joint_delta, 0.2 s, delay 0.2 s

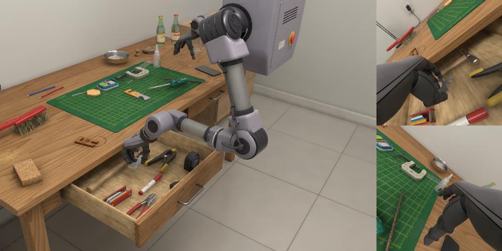R joints 23 24 89 24 -76 0, 592 -425 879, 0 0 -100, 100 0 0, 96, tips 15 -12 123, 26 105 124, 5 106 125, -16 106 122, -40 102 103. L joints -32 6 121 -2 -52 9, 304 303 727, 1 2 -100, -100 -7 -1, 24, tips 15 -23 124, 23 -73 126, 5 -51 124, -12 -58 122, -30 -57 110. Torso joints 433. Base. Camera -475 1181 1555, 46 -73 -50, -83 -56 5

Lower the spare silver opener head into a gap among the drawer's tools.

L512500415521580455485t504469490i498522494m500506497r500504498l500500500 B500500500
